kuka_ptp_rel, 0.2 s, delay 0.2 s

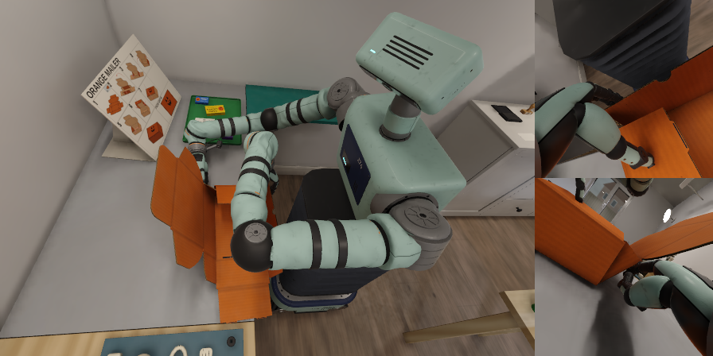R joints 50 32 -24 64 139 -93 -48, 541 -103 778, -15 54 -83, 5 84 54, 0, tips 27 65 80, 23 92 102, 5 34 53. L joints 96 25 -79 107 123 -93 -31, 352 -42 841, 38 15 -92, 85 33 40, 81, tips 13 5 104, 18 -90 104, 4 -91 105. Torso joints 175. Base. Camera 454 410 1486, -16 -61 -78, -99 7 14

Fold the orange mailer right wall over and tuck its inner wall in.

R: PTP_REL {A1 -1.29, A2 1.31, A3 0.03, A4 4.53, A5 -1.57, A6 0.84, A7 0.38}
R: SET_index({index_x 1.2, index_y -0.6, index_z 0.6})
L: PTP_REL {A1 -0.64, A2 -0.52, A3 0.75, A4 -4.57, A5 2.60, A6 -1.45, A7 -4.41}
L: SET_thumb({thumb_x 0.6, thumb_y 0.9, thumb_z -0.7})
L: SET_index({index_x -0.4, index_y 1.0, index_z 0.2})
